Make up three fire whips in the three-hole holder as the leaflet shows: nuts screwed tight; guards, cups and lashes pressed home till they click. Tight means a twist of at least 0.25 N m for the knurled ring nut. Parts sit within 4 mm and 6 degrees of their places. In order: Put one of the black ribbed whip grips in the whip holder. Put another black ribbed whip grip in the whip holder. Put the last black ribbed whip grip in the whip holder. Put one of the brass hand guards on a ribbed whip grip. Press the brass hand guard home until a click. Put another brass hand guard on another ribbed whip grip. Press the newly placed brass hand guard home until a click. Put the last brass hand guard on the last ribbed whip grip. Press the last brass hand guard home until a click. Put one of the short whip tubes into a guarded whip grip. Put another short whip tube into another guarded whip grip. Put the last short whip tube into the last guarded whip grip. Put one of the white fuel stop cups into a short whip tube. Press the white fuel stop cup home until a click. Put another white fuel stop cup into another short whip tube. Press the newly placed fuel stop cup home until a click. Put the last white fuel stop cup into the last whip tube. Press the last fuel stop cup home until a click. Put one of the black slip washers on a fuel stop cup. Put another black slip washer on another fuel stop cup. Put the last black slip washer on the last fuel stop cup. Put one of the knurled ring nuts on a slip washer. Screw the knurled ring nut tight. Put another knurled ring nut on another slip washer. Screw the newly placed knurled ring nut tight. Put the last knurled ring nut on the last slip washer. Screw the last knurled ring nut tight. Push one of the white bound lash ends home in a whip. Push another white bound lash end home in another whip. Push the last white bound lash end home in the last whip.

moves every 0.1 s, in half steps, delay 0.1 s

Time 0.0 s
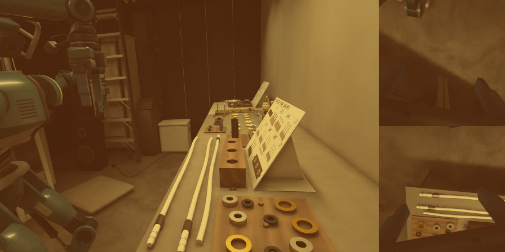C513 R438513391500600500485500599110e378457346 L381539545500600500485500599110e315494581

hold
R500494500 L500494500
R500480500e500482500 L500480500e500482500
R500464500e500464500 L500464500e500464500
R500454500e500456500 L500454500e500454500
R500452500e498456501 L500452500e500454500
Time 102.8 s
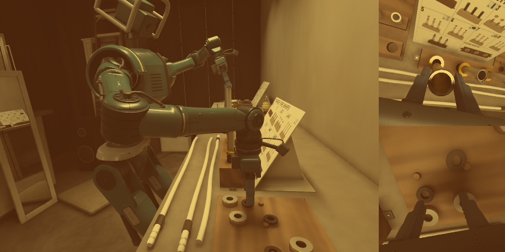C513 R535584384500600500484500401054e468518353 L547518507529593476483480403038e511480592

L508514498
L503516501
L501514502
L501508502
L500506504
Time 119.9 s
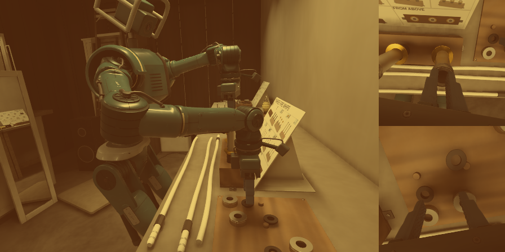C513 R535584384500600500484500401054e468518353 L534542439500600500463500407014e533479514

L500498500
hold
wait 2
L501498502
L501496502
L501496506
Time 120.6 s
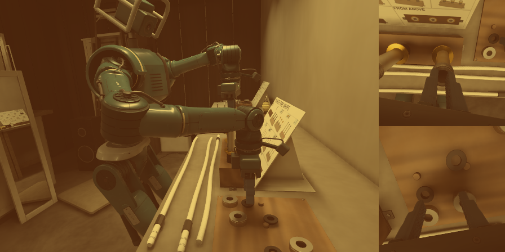C513 R535584384500600500484500401054e468518353 L534541439500600500463500407014e533479514

L501498511
L502500513
L503500510
hold
L499500498
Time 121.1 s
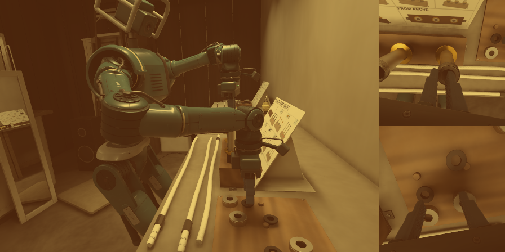C513 R535584384500600500484500401054e468518353 L534541441500600500463500407014e534478517

L498500492
L498500487
L499502489
L498502492
L498504496
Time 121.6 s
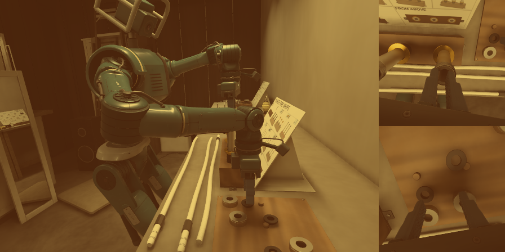C513 R535584384500600500484500401054e468518353 L534541439500600500463500407014e533478515

L500504500
hold
hold
hold
L499508498
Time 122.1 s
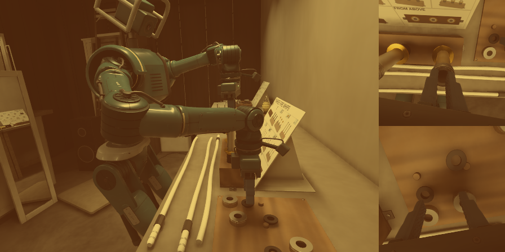C513 R535584384500600500484500401054e468518353 L534542439500600500463500407014e533479514

L500514500
L500516500
L501522502
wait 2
L501516502
L501508502
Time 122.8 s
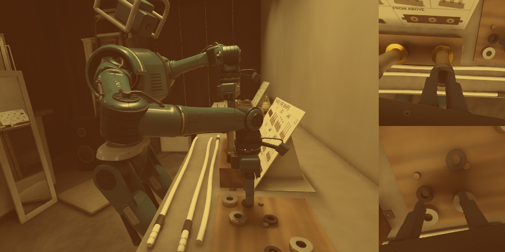C513 R535584384500600500484500401054e468518353 L534542439500600499463500407014e533479514

L500504500
L500500500
L500498500
hold
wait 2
L500510500
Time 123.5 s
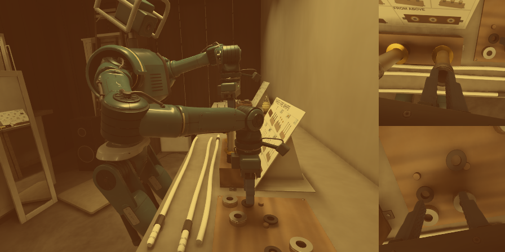C513 R535584384500600500484500401054e468518353 L534542439500600500463500407014e533479514

L500520500
L501526502
L501532502
L501534502
L501532502
L501524502
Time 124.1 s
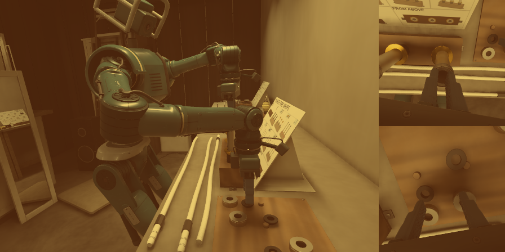C513 R535584384500600500484500401054e468517353 L534542438501600499463499407014e533479514

L501514502
L499506503
L499500503
L501498502
hold
hold
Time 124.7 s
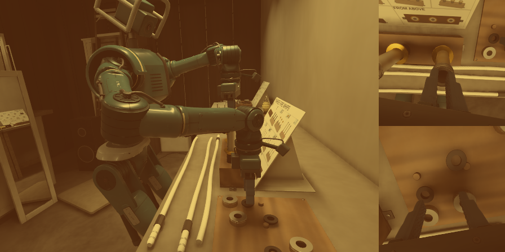C513 R535584384500600500484500401054e468518353 L534542439500600500463500407014e533479514

hold
L500498500
L499496503
L501496506
L503498510
L503500510
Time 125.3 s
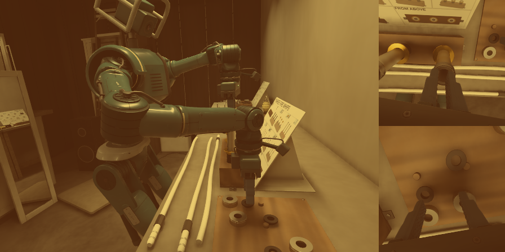C513 R535584384500600500484500401054e468518353 L534541439500600500463500407014e533478515

L503500510
hold
L499500498
L498500492
L496502488
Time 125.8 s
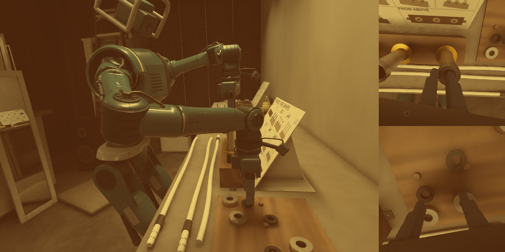C513 R535584384500600500484500401054e468518353 L534541441500600500463500407014e534478517

L496502488
L498502492
L501504497
hold
L500502500
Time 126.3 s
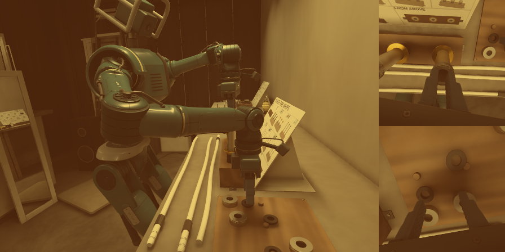C513 R535584384500600500484500401054e468518353 L534541439500600500463500407014e533479514

hold
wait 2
L500508500
L500514500
L500516500
L501522502
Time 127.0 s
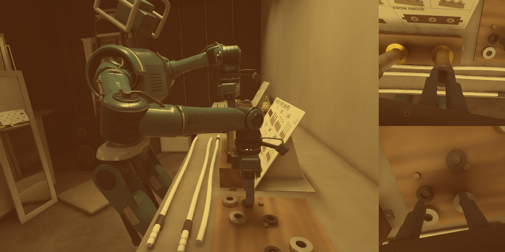C513 R535584384500600500484500401054e468518353 L534542438500600500463500407014e533479514

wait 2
L501516502
L501508502
L500504500
L500500500
L500498500
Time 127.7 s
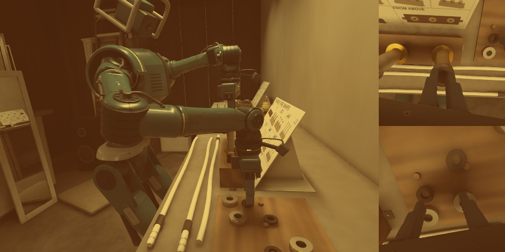C513 R535584384500600500484500401054e468518353 L534542439500600500463500407014e533479514

hold
hold
hold
L500490500500500500539
L503480505
L513476527500496500500
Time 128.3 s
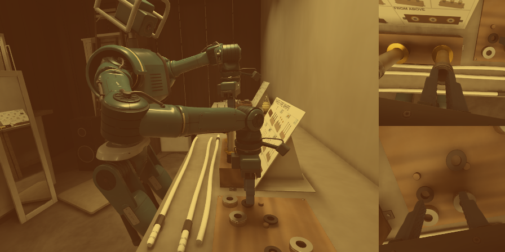C513 R535584384500600500484500401054e468518353 L534540439500600500463500407019e533478514

L523476551500494500500e507478550
L536480576498494501500
L544488592500494500500
L546498598500494500500
L546504598501494502500
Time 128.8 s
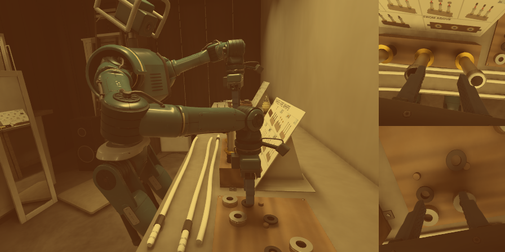C513 R535584384500600500484500401054e468517353 L543535457501600500468500405053e535474530

L546512598
L545520596500496500500
L544528594500494500500
L544532594
L542538593500496500500
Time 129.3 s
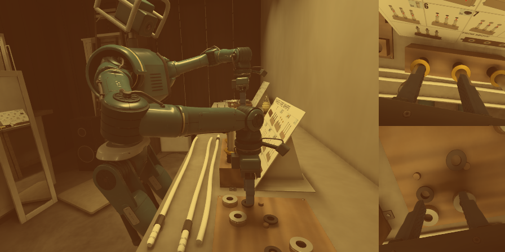C513 R535584384500600500484500401054e468517353 L557541487500600499473500404053e533480559

L541542591500496500500
L542546589500496500500
L541548587500496500500e478520551
L540550590502496499500
L541550587502496499500
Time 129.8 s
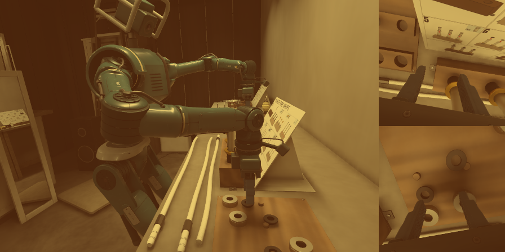C513 R535584384500600500484500401054e468518353 L567553509500600499476499403053e528485572

L541550587500496500500
L539548588500496500500
L540546590500496500500
L543544590500496500500
L542542589500496500500
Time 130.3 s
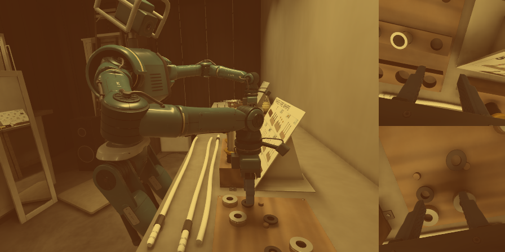C513 R535584384500600500484500401054e468518353 L580568537499600500480500402053e522494583

L540536585501496497500
L532526569e498506505
L523516547
L511506521
L503502505500498500500
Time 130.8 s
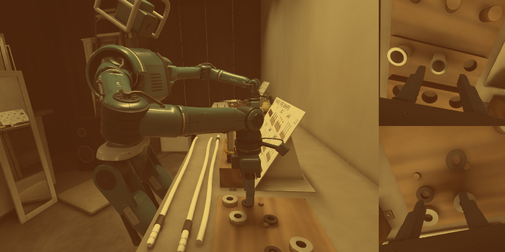C513 R535584384500600500484500401054e468518353 L587574552500600500482500402053e522496584

hold
L500500500500500500500
hold
L500504500
L503518501
L504532504
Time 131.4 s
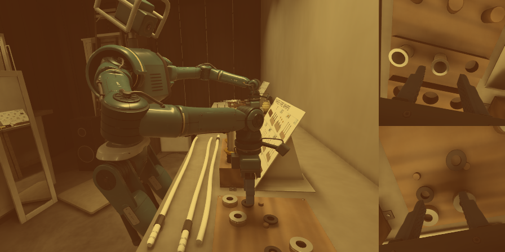C513 R535584384500600500484500401054e468518353 L587576553500600500482500402053e522497583

L502536504
L501530502
L500518500
hold
hold
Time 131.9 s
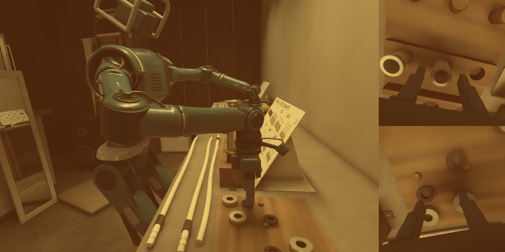C513 R535584384500600500484500401054e468518353 L588582553500600500482500402053e523500582

hold
L501500502500500500460
L500500500500500500460
L500500500500500500460
L500500500500500500462
hold
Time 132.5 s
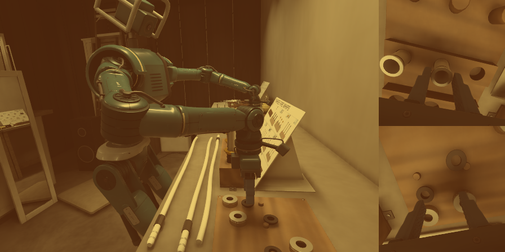C513 R535584384500600500484500401054e468518353 L588582553500600500482500402034e523500582

hold
L500490500
L500476500
L500462500
L499452498
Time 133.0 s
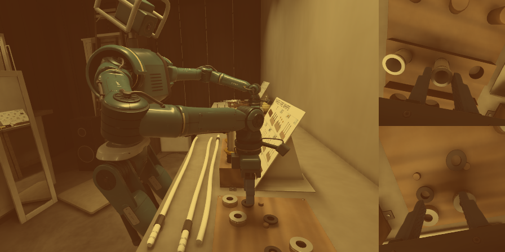C513 R535584384500600500484500401054e468518353 L588579553500600500482500402033e522498583

L494448487
L484446468
L474444448
L469438433
L467434425
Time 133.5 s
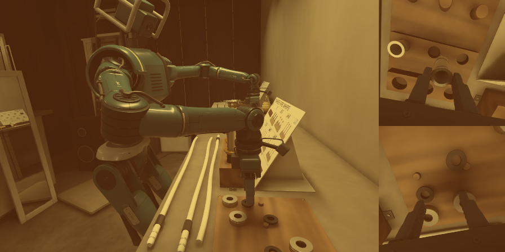C513 R535584384500600500484500401054e468518353 L585565547501600500482500402033e521493585

L464432422
L464434422e509464482
L464434424
L463436425
L462436423
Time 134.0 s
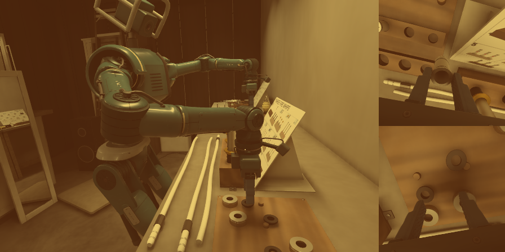C513 R535584384500600500484500401054e468517353 L575547526501600500482500402033e523484581

L460436424
L460436424
L455440424
L451444424e512458452
L446452422e510462453
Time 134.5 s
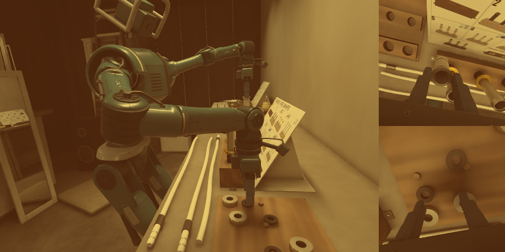C513 R535584384500600500484500401054e468517353 L564529504501600500482500402033e527476571

L438462421
L433476424
L430488426500500500500
L426498427
L428506431
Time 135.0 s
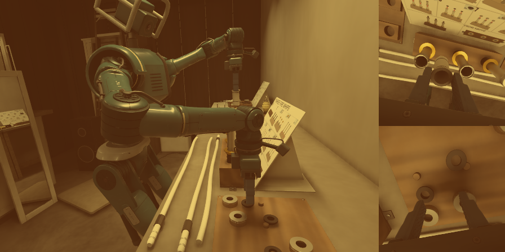C513 R535584384500600500484500401054e468518353 L546520483501600500482500402033e530467557

L438510443
L456508461
L476504478500500500500
L492502493
hold
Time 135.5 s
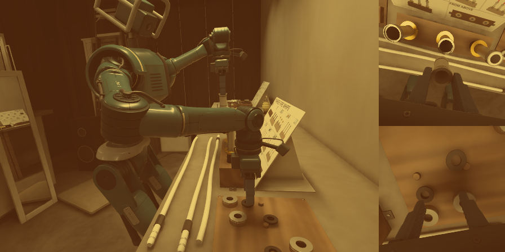C513 R535584384500600500484500401054e468518353 L531521470500600500482500402033e531465546

hold
L514502497
L526504494
L533506495
L533508495
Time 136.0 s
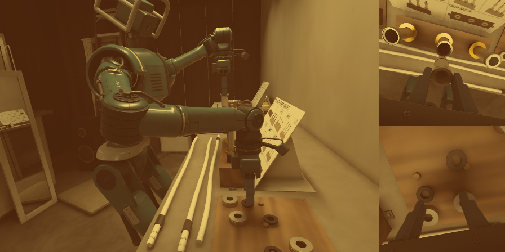C513 R535584384500600500484500401054e468518353 L534522469500600500482500402033e532466545

L524512495
L513514498
L504516500
L502520499
L500530500e504508498
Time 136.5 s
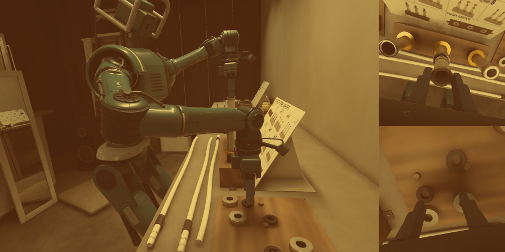C513 R535584384500600500484500401054e468518353 L540525468500600500482500402033e533468544

L500542500e504510498
L500550500
L500552500
L500538500
L501522502
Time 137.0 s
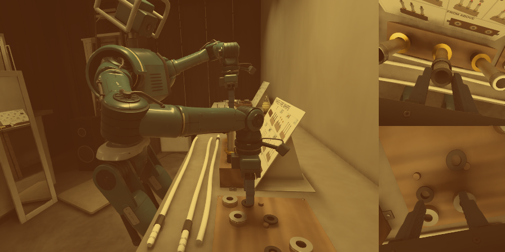C513 R535584384500600500484500401054e468518353 L539537468500600500482500402033e534472543

hold
L500502500
hold
hold
L501504502
L501508502
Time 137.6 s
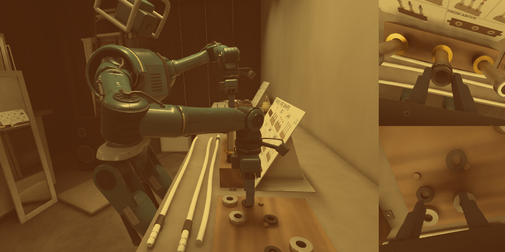C513 R535584384500600500484500401054e468518353 L539540468500600500482500402033e535474543

L501506502
hold
hold
L501498502
L501496502
L501498502
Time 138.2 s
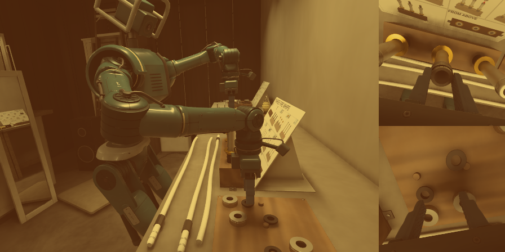C513 R535584384500600500484500401054e468518353 L540541468500600500482500402033e535474544

L500502500
hold
hold
hold
L500500500500500500510
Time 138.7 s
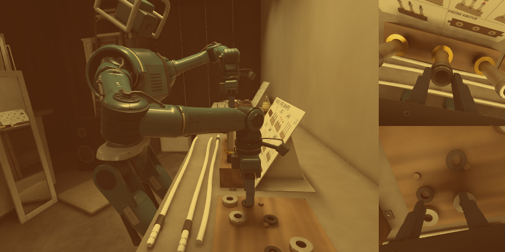C513 R535584384500600500484500401054e468518353 L540541468500600500482500402033e535474544

L500500500500500500506
hold
hold
L500498500
L500492500
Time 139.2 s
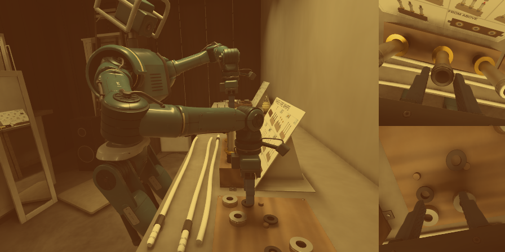C513 R535584384500600500484500401054e468518353 L540541468500600500482500402039e535474544

L500490500
hold
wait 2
L500500500500500500474
L500502500
hold
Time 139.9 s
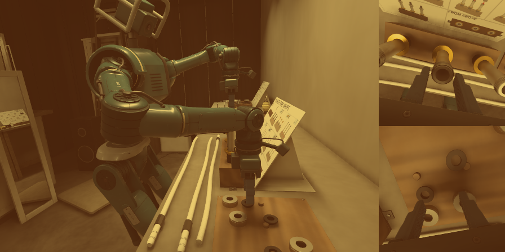C513 R535584384500600500484500401054e468518353 L540540468500600500482500402039e535474544

hold
hold
hold
L500502500
L500506500
